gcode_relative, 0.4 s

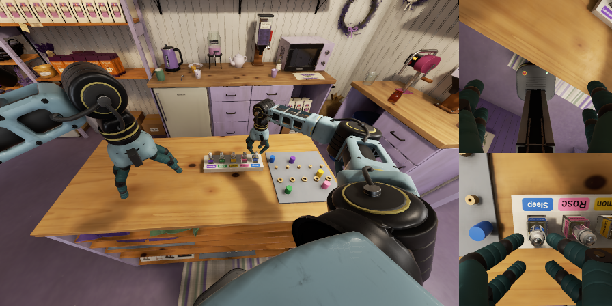R 487 -439 98, 0 0 -100, 51 86 1, 24, tips 19 -20 131, 19 20 131, -19 19 131, -19 -20 131. L 409 8 313, 0 0 -100, 0 -100 0, 112, tips 19 66 131, 19 -66 131, -19 -66 131, -19 66 131. Head -33 47. Camera 112 -37 637, 57 -37 -73, -54 -84 0

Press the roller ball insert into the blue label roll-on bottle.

T1 G91 G1 X0.3 Y0.2 Z21.6 A0.0 B0.0 C0.2 S21.0
T1 M100 (thumb) 0.0 2.7 0.0
T1 M100 (index) 0.0 -2.9 0.0
T1 M100 (middle) 0.0 -2.1 0.0
T1 M100 (ring) 0.0 2.5 0.3
